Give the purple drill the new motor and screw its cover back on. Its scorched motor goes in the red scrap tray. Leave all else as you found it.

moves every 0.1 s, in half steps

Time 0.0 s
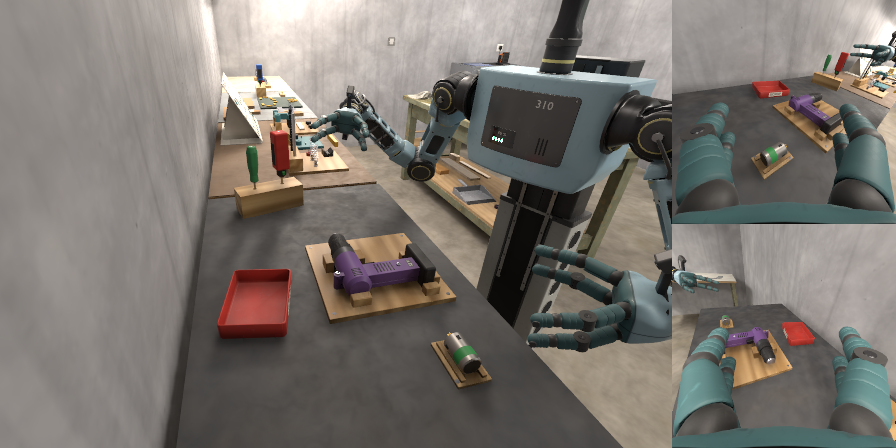C530 R498561471480515403402490518112t519434631i519566631m481566631r481434631e569600531 L565576340412516546543485589112t519566631i519434631m481434631r481566631e658596369

R502498502 L502498502
R502494502 L502494502
R502482502e500482500 L502480502e500482500
R502464502e500464500 L502462500e500464500
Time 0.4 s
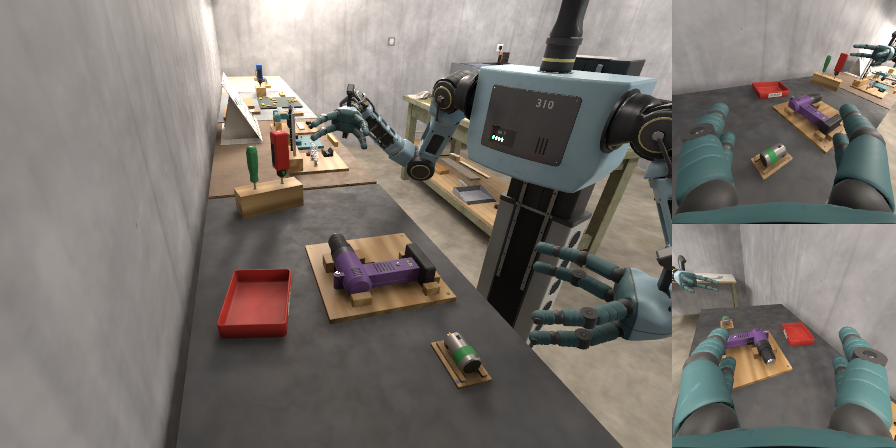C530 R498559471480516403402490518112t519434631i519566631m481566631r481434631e568599531 L565574340412516546543485589112t519566631i519434631m481434631r481566631e658596369

R502446502e498450500 L502446500e500450498
R502438502e494446501 L502440502e499448496
R500442502e494448501 L500442502e500448498
R500446500e498450500 L500446502e500450498
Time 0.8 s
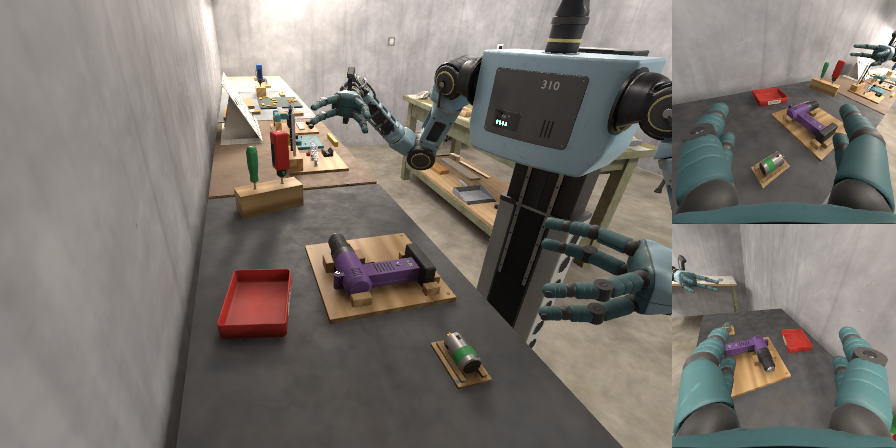C530 R498548471480516403402490518112t519434631i519566631m481566631r481434631e568590531 L565563340412516546543485589112t519566631i519434631m481434631r481566631e658586369

R502450500e500450500 L500450502e500450500
R502454502e504452499 L502454502e500452502
R502468502e510458496 L502468502e501458506
hold
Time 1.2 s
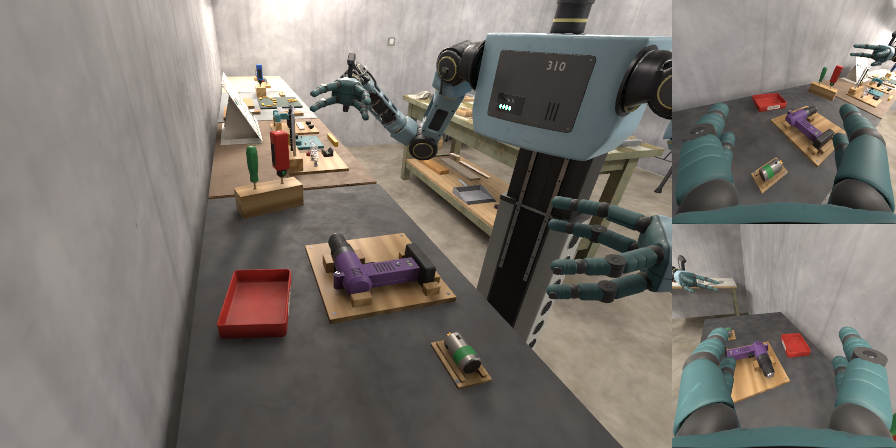C530 R498541471480516403402490518112t519434631i519566631m481566631r481434631e568581531 L565556340412516546543485589112t519566631i519434631m481434631r481566631e658578369

hold
hold
hold
L502496502
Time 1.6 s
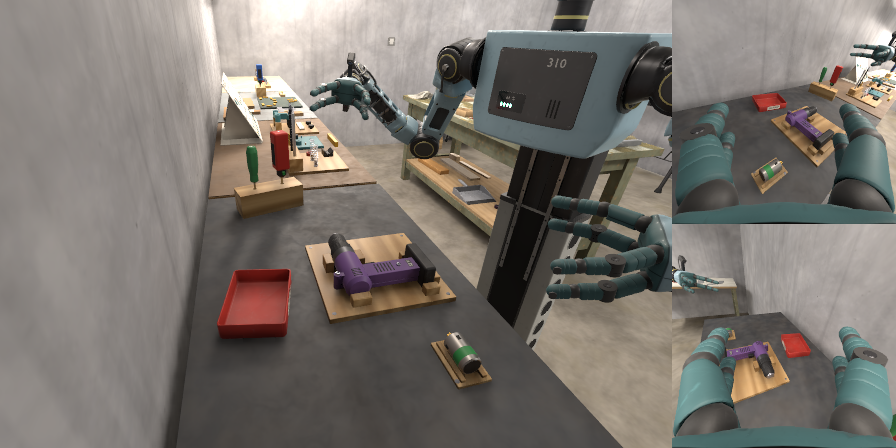C530 R498541471480516403402490518112t519434631i519566631m481566631r481434631e569580531 L565556340412516546543485589112t519566631i519434631m481434631r481566631e658576369

hold
B502499498
R502498502 B512496489
B526491477
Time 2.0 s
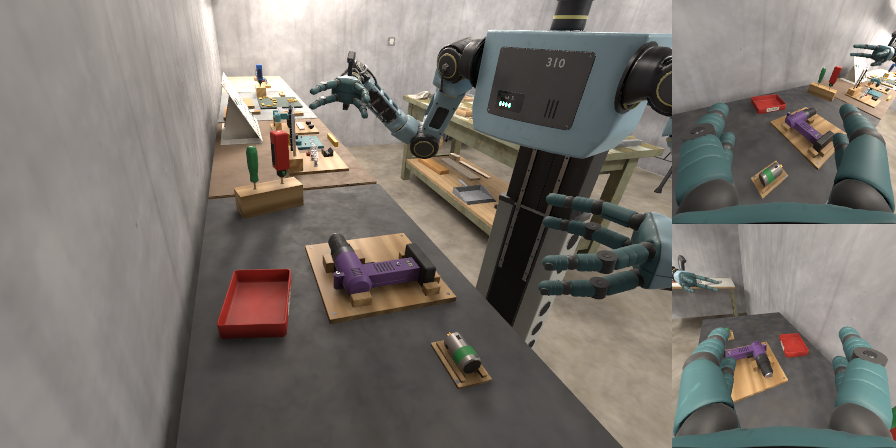C530 R497540473478515404403489521112t519434631i519566631m481566631r481434631e568580531 L561556340413515548545485588112t519566631i519434631m481434631r481566631e655576368

B538487466
B544485461
B542485462
B534488469
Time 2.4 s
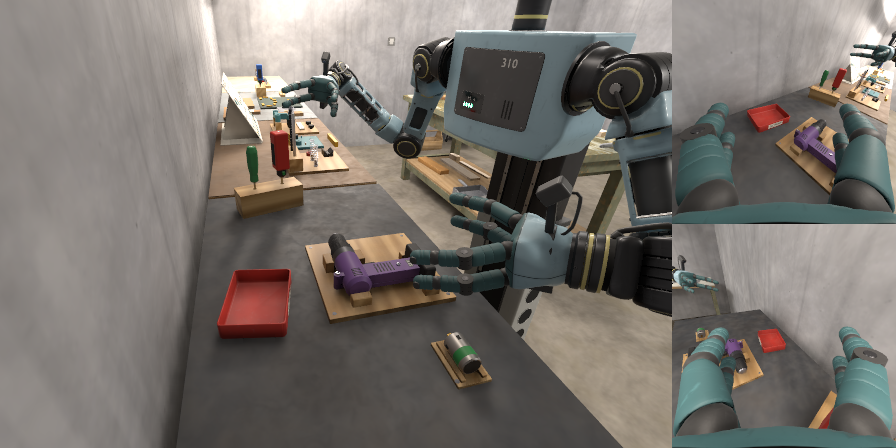C530 R477542482467516407406490531112t519434631i519566631m481566631r481434631e557580532 L526557343419516557555484582112t519566631i519434631m481434631r481566631e626576361

B521493480
hold
hold
hold
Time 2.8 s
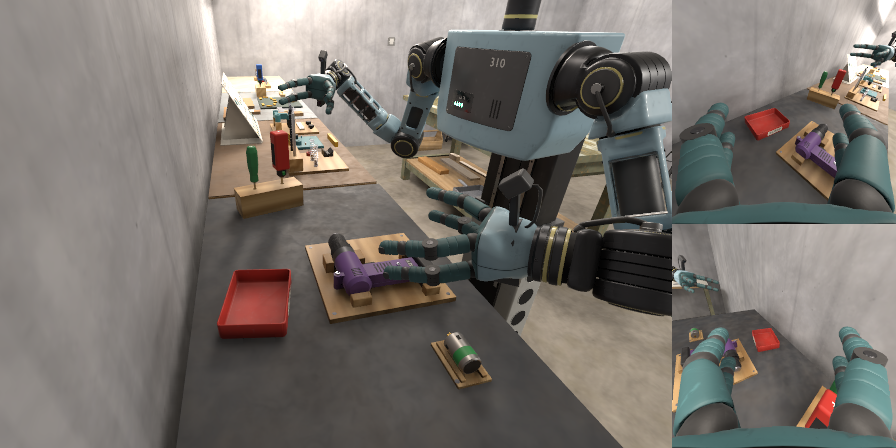C530 R477540486465515408406489534112t519434631i519566631m481566631r481434631e555580533 L522556345421516559557485581112t519566631i519434631m481434631r481566631e618577360

hold
hold
hold
hold
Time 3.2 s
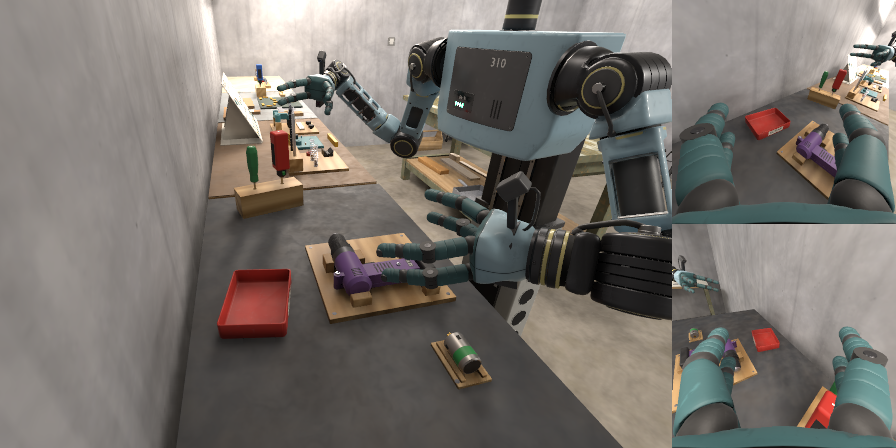C530 R475541485465516408406490533112t519434631i519566631m481566631r481434631e555580533 L521556345421516559557484581112t519566631i519434631m481434631r481566631e618576360

hold
hold
hold
hold
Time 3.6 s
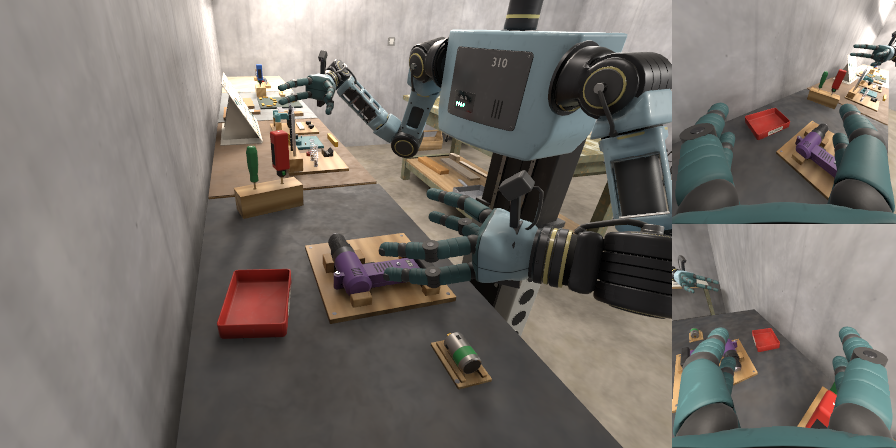C530 R476541485465516408406490533112t519434631i519566631m481566631r481434631e555580533 L521556345421516559557485581112t519566631i519434631m481434631r481566631e618576360

hold
hold
L499492506504500501500
L492482512514498502500e502498498
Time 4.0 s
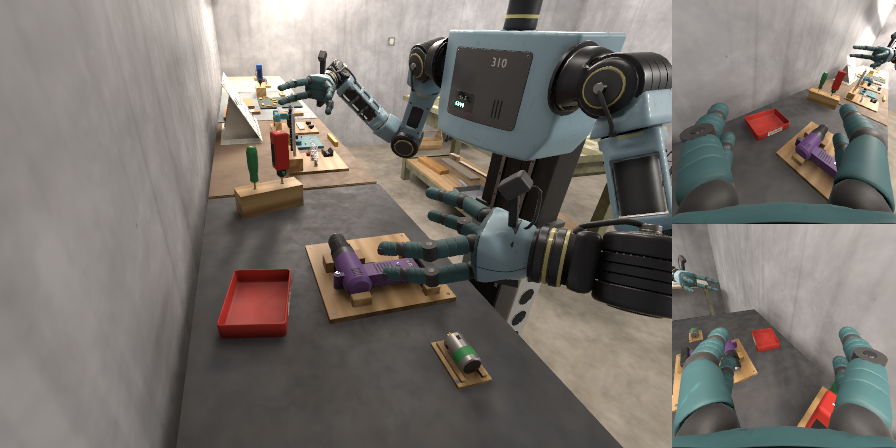C530 R476541485465516408406490533112t519434631i519566631m481566631r481434631e555580533 L521555345421515559557484581112t519566631i519434631m481434631r481566631e618576360

L481470522527498501500e503496495
L473456531541498501500e505496493
L466442538557498500500e503496493
L463432543577500499500e505496493
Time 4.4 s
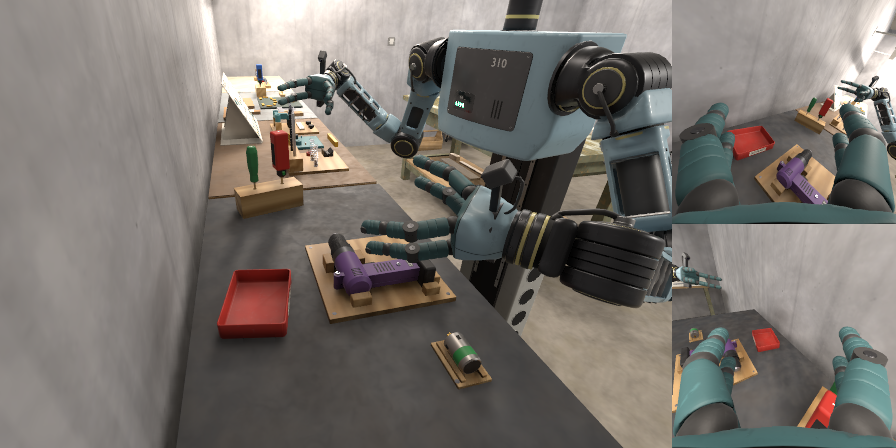C530 R476541485465516408406490534112t519434631i519566631m481566631r481434631e555580533 L515547351420498560556462574112t519566631i519434631m481434631r481566631e618576359

L459426544594502494500e507494493
L456426540613504484500e509492492
L455434534631508473500e509492492
L452456525648512462500e511492492
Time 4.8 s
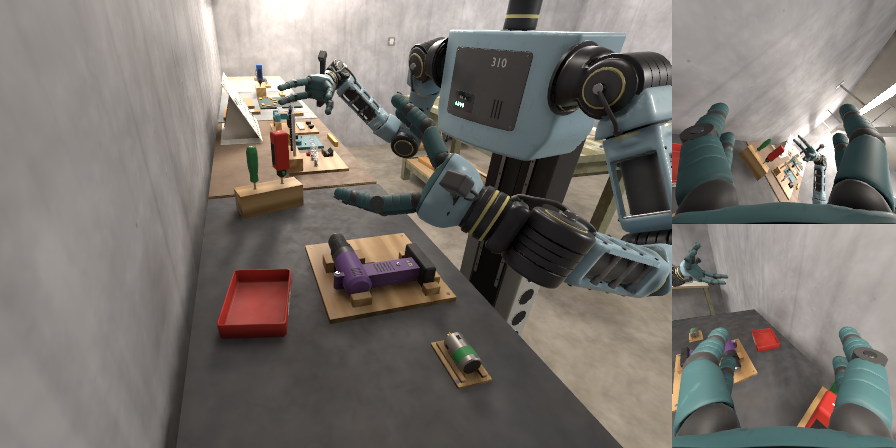C530 R476541485465516408406490534112t519434631i519566631m481566631r481434631e555580533 L507533357419468550550417527112t519566631i519434631m481434631r481566631e619574357

L446490516664516449500e513492492
L440532504678516436500e512490490
L437578489688512426500e512488490
L444612461683500423500
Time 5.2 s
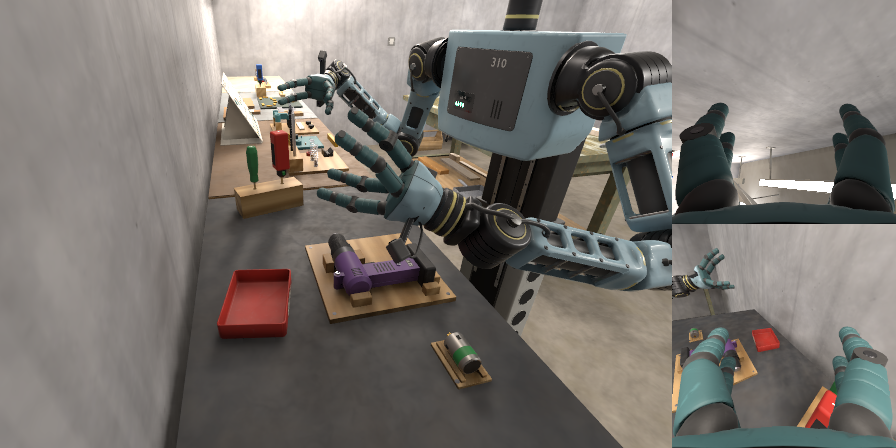C530 R476541485465516408406490534112t519434631i519566631m481566631r481434631e555580533 L495540356408465516514431429112t519566631i519434631m481434631r481566631e621572355

L459624426666484426500e502492489
L477620405644474432500e494494491
L493614412629476435500e490496492
L506610442618484435500e486496492
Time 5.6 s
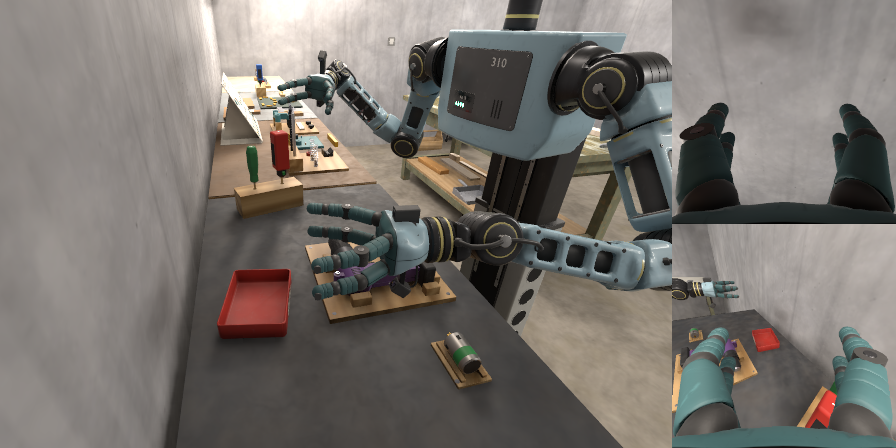C530 R476541485465516408406490534112t519434631i519566631m481566631r481434631e555580533 L491562340401506488513510401112t519566631i519434631m481434631r481566631e621571353

L517602483615496435500e484498493
L529588525617508439500e484496493
L543574559627512439500
L557558581643506436500e497486484
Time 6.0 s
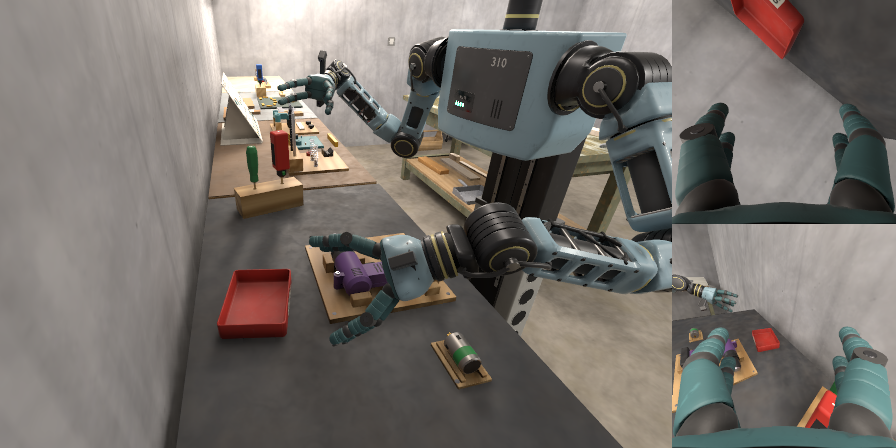C530 R476541485465516408406490534112t519434631i519566631m481566631r481434631e555580533 L496579345412545513526569433112t519566631i519434631m481434631r481566631e619570352

L570544585654496430500e502482479
L575528580653486422500e508478476
L578510572642484416500e508478476
L581494569627488415500e506478479
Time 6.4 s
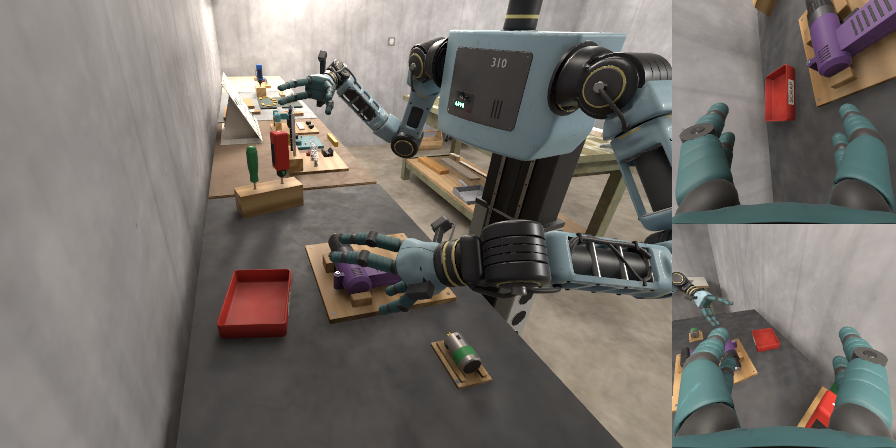C530 R476541485465516408406490533112t519434631i519566631m481566631r481434631e555580533 L510584360433551554566575511112t519566631i519434631m481434631r481566631e621567348

L583480567611498416500e505480483
L584468564594510423500e502482486
L581460557578520436500e498486488
L575458546562526449500
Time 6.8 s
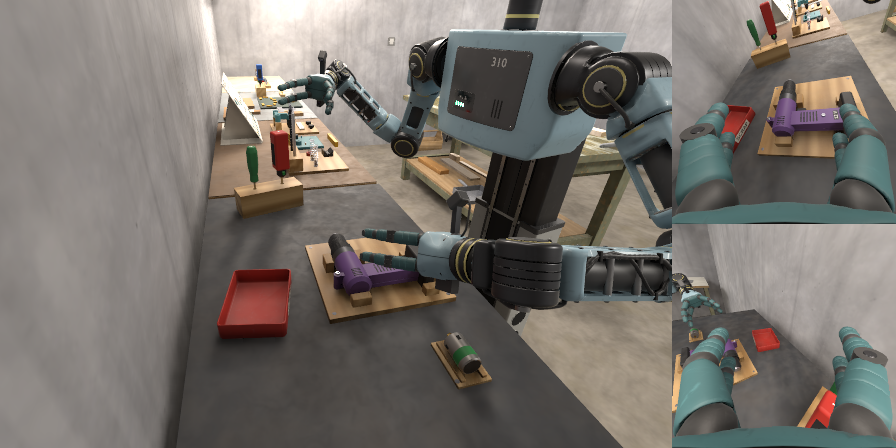C530 R476541485465516408406490533112t519434631i519566631m481566631r481434631e555580533 L525578372458537583591523535112t519566631i519434631m481434631r481566631e622564346

L563462534548526461500
L549468524534522472500
L533478515521516482500
L517488507510510490500
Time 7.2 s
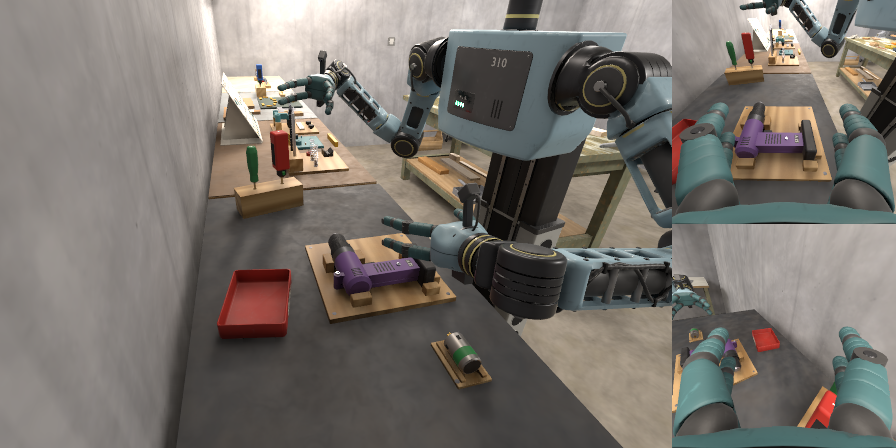C530 R476541485465516408406490533112t519434631i519566631m481566631r481434631e555580533 L534573376475525594597501526112t519566631i519434631m481434631r481566631e622563345

hold
hold
L502500502
hold
Rt500501500i500499500m500499500r500501500
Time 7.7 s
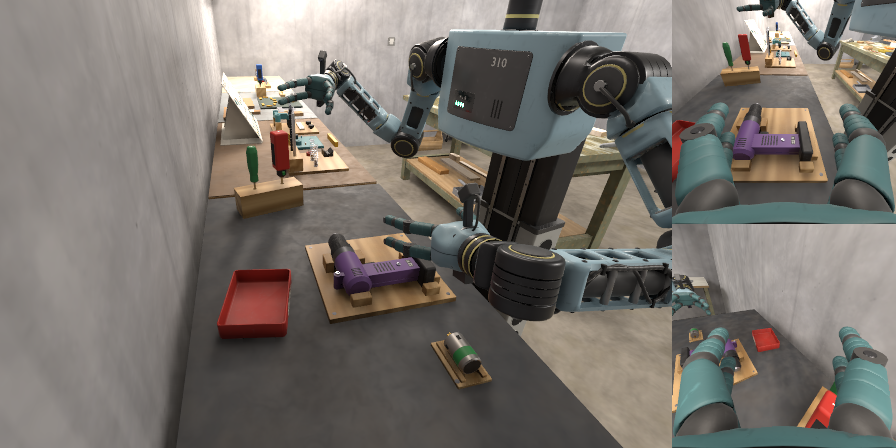C530 R476541485465516408406490533112t519434631i519566631m481566631r481434631e555580533 L534572377476524594597500524112t519566631i519434631m481434631r481566631e621563344

R514486522503504493500t500512500i500488500m500488500r500512500 L502516502
R530468554509512482500 L502544502500498500500
R542452578515518471500t500511500i500489500m500489500r500511500 L505550503
R546446589518522466500t500511499i500490499m500490499r500510499 L505534503
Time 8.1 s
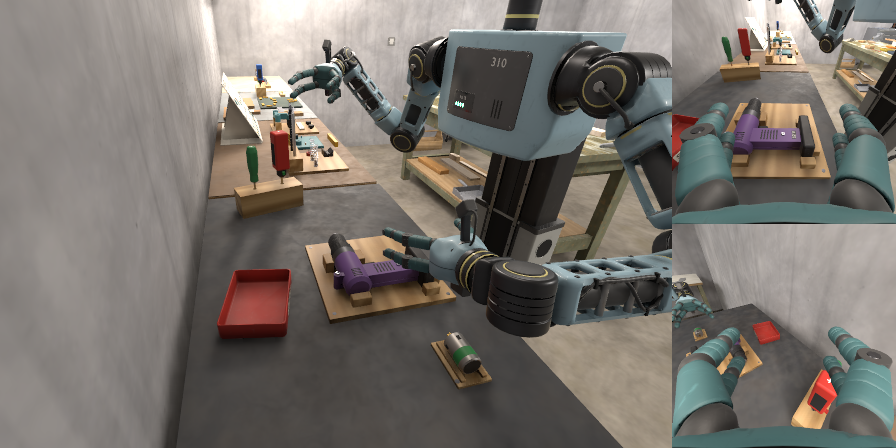C530 R481535495461526412409498540090t519447631i519553632m481553632r481447632e555577538 L535579377476524594597500525112t519566631i519434631m481434631r481566631e622564346

R541450584518522466500t500511500i500489500m500489500r500511500
R531458574518522466500t500511500i500489500m500489500r500511500
R516474558518522466500t500504500i500494500m500494500r500506500
R502488544516522467500t500514499i500479499m500479499r500521499
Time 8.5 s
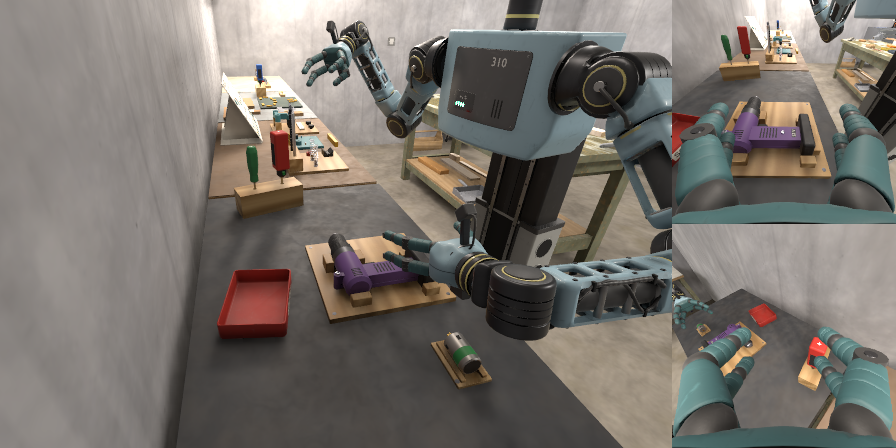C530 R485529508456544422416512553068t519458631i519543631m481543631r481457631e553568549 L535580377476524594597500525112t519566631i519434631m481434631r481566631e621565346

R484506527516522467500t500504500i500494500m500494500r500506500
R470520511518522466500t500515498i500478496m500478496r500522496
R455534500518522466500t500495500i500506500m500506500r500494500
R448540491518522466500i500508500m500508500r500492500
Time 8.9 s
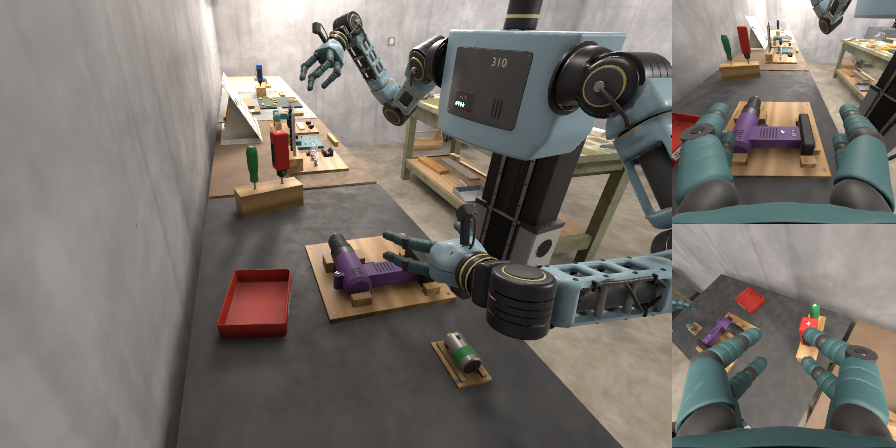C530 R478535510459564435430523567054t519464631i519534631m481534631r481466631e549557558 L535580377475524594597500525112t519566631i519434631m481434631r481566631e622564346

R445546487519524468500
R445546485519524468500
R443546486519524468500
R445546485519522468500
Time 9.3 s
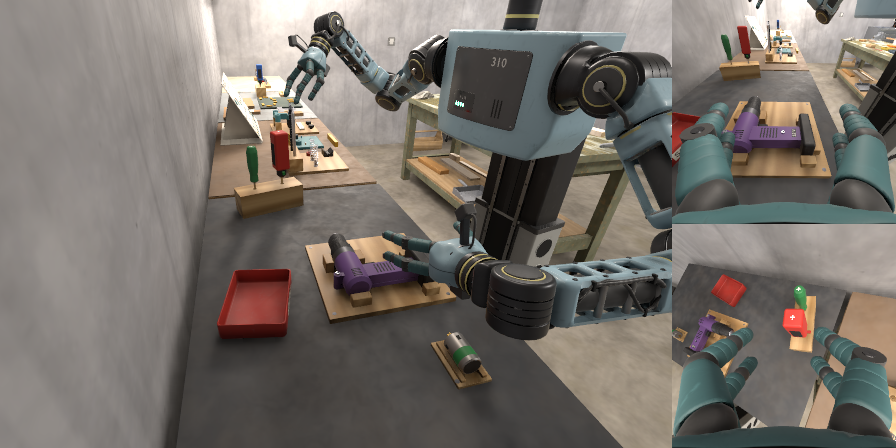C530 R468543508464577447443527578063t519460631i519539631m481539631r481461631e544549562 L534580377475524594597500525112t519566631i519434631m481434631r481566631e622564346

R456538490514518475500
R477522496508512486500
R494506499
hold
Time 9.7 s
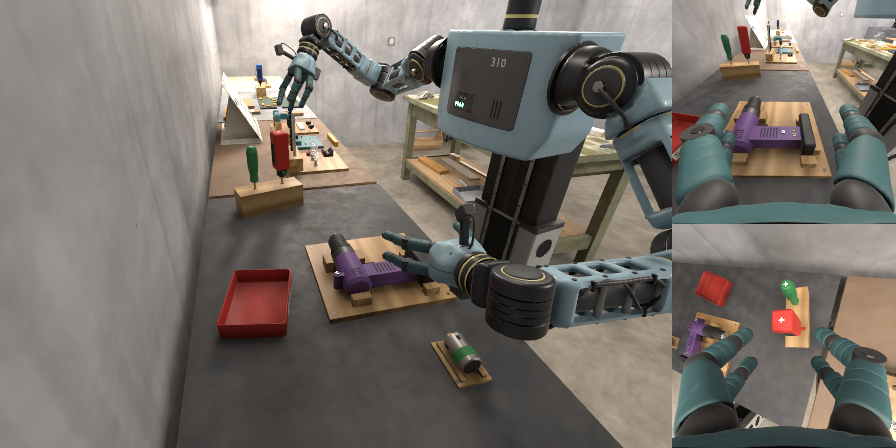C530 R464547507468583453451528583063t519460631i519539631m481539631r481461631e538542564 L534580377476524594597500525112t519566631i519434631m481434631r481566631e622564346

hold
hold
hold
hold
